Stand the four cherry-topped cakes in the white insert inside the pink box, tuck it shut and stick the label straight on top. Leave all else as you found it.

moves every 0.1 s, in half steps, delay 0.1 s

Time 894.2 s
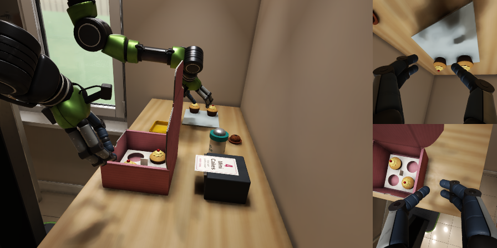C525 R461563342545588513521503402020t500481645i512518647m488518647e355518334 L521577480547583529432514572065t500542645i512459646m488459646e422513443

L554494578508546514500
L550498574508544514500
L542502568508544514500
L536506560506544514500
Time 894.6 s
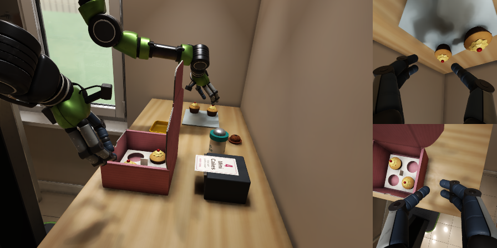C525 R461563342545588513521503402020t500481645i512518647m488518647e355518334 L531577493547586520453506588065t500542645i512459646m488459646e430509449

L528512548504544514500
L520514536504540512500
L512516524502534510500
L504512512502526508500
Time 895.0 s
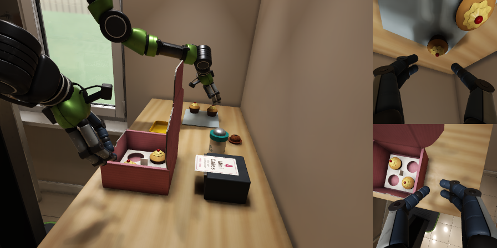C525 R462563342545588513521503402020t500481645i512518647m488518647e355518334 L535580500543590510475501597065t500542645i512459646m488459646e435505453

L502506504
L498502500
L496500498500502500500
hold
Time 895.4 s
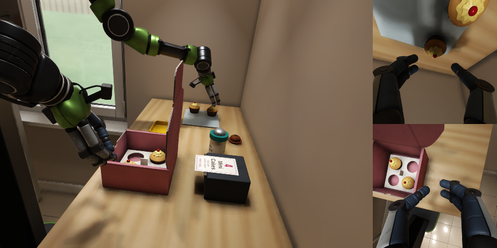C525 R461563342545588513521503402020t500481645i512518647m488518647e355518334 L535581501542591508482500598065t500542645i512459646m488459646e436505454

hold
L498516498
L498536498
L498554498
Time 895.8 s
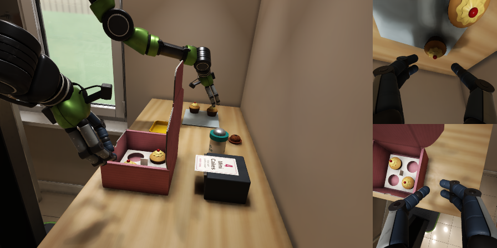C525 R461563342545588513521503402020t500481645i512518647m488518647e355518334 L535585501542591507482500598065t500542645i512459646m488459646e437504455

L498556498
L498550498
L498540498
L496524498
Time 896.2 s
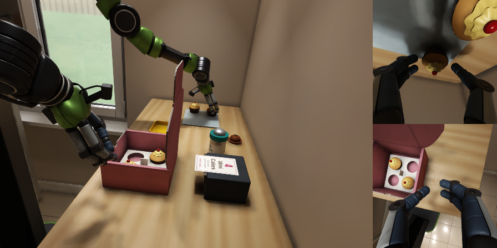C525 R462563342545588512521503402020t500481645i512518647m488518647e355518334 L535594501542591508482500598065t500542645i512459646m488459646e443500456

hold
hold
Lt500495500i500504500m500504500
Li500505500m500505500
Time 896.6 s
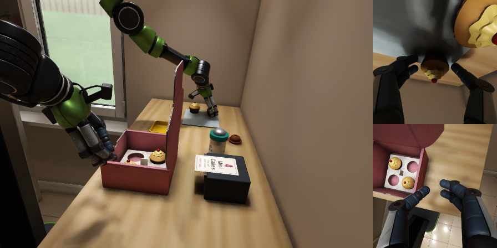C525 R461563342545588512521503402020t500481645i512518647m488518647e355518334 L535595500542590508482500598064t500541645i512460646m488460646e445499457

Lt500495500i500505500m500505500
Lt500495500i500505500m500505500
Lt500495500i500505500m500505500
Lt500495500i500505500m500505500
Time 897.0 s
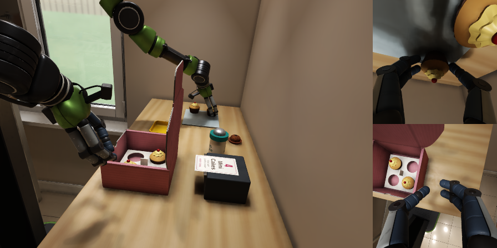C525 R462563342545588512521503402020t500481645i512518647m488518647e355518334 L535595501542591508482500598051t500534645i512466646m488466646e445499457

Lt500496500i500505500m500505500
Lt500499500i500505500m500501500
Lt500501500i500501500m500499500
Lt500497500i500501500m500502500
Lt500496500
hold
Li500502500m500503500
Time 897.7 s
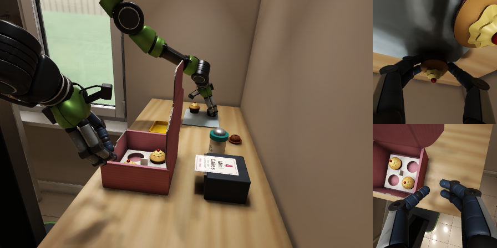C525 R461563342545588512521503402020t500481645i512518647m488518647e355518334 L535595501542591508482500598046t500532645i512469647m488468647e445499457

Lt500497499i500503499
hold
Lt500497499m500503499
hold
hold
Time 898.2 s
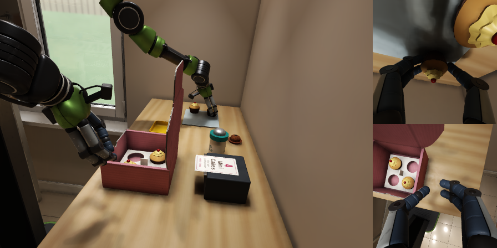C525 R461563342545588512521503402020t500481645i512518647m488518647e355518334 L535595500542591508482500598044t500531645i512470646m488469646e445499457

L496494498
hold
hold
hold
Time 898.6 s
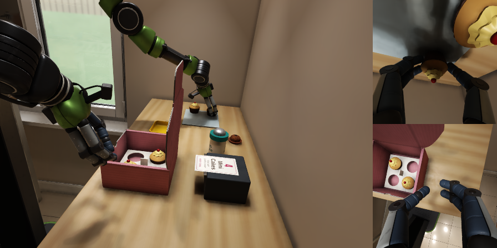C525 R461563342545588512521503402020t500481645i512518647m488518647e355518334 L535595500542591508482500598044t500531645i512470646m488469646e444499457

hold
L498478498
L496460496
L490452490500504500500
L480456476500510500500
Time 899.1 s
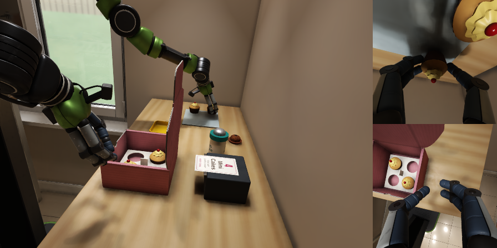C525 R462563342545588512521503402020t500481645i512518647m488518647e355518334 L534589500542591507483500599044t500531645i512470646m488469646e439503455

L462462452500514500500
L444464428500516500500
L430468408500516500500
L422472398500514500500
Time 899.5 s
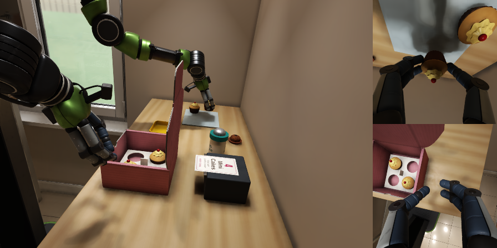C525 R462563342545588512521503402020t500481645i512518647m488518647e355518334 L527584490542591504491500600044t500531645i512470646m488469646e424511449

L420476390500512500500
L420478390500512500500
L420480390500512500500
L422482390500512498500
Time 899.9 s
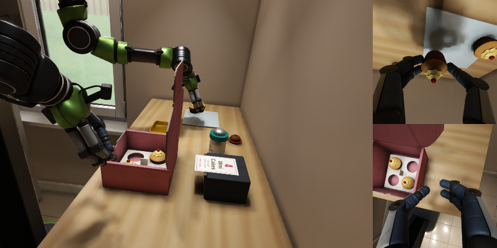C525 R461563342545588513521503402020t500481645i512518647m488518647e355518334 L513580471542591501498499600043t500531645i512470646m488469646e405517442

L422482388498512498500
L424482388498514500500
L426480388498516500500
L428480386500520500500
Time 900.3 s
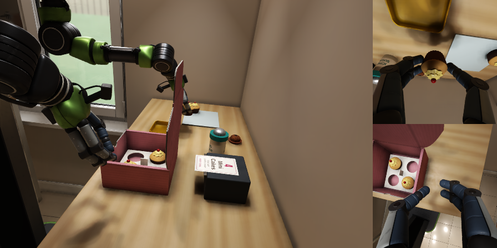C525 R461563342545588513521503402020t500481645i512518647m488518647e355518334 L500577451542591498506500600043t500531645i512470646m488469646e390518440

L430478386500522500500
L434478384500526500500
L440474382498530500500
L448474378498534502500
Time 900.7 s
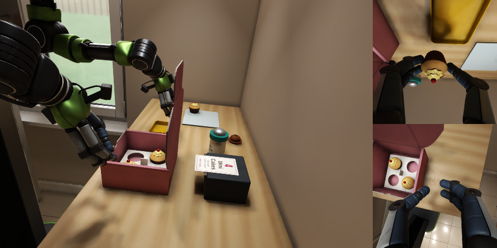C525 R461563342545588513521503402020t500481645i512518647m488518647e355518334 L489573431542590492520499598043t500531645i512470646m488469646e379518443

L456474376498538502500
L464474372498542502500
L472478370498544500500
L482482366498544500500
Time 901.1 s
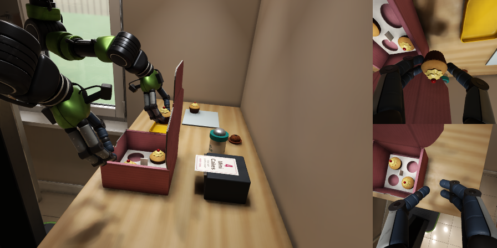C525 R461563342545588513521503402020t500481645i512518647m488518647e355518334 L481569407538591482545499589043t500531645i512470646m488469646e378517446

L488488364498544500500
L494494364498542500500
L496504370498542500500
L500510382498540500500
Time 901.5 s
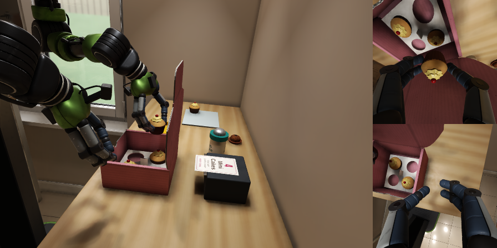C525 R461563342545588513521503402020t500481645i512518647m488518647e355518334 L480568386533591474564499577043t500530645i512470646m488469646e385518443

L502520410500534500500
L502524440500524500500
L500520470498514500500
hold
